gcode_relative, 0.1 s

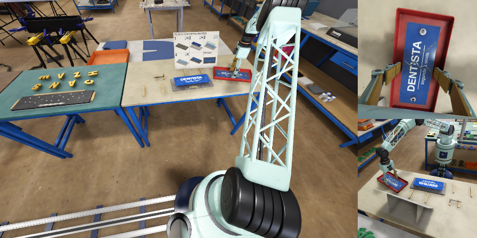R 961 -445 910, 0 0 -100, -95 30 1, 120. Base. Camera 52 199 1565, 57 -9 -82, -15 -99 0

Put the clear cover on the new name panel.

G4 P0
